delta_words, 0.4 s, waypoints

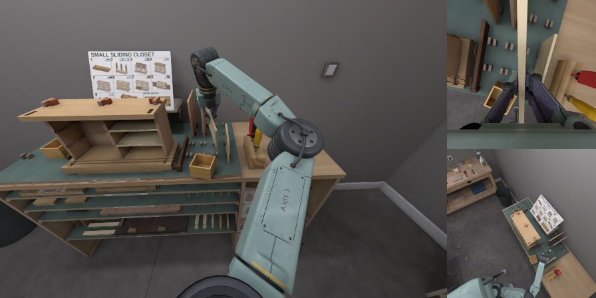R -58 298 608, 0 95 30, 96 -8 27, 8. Base. Camera 509, 0 60 80, 100 0 0

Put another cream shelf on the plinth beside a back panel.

R left 62 up 3 near 135 tipaway 8 ccw 25 tipright 4 close 8
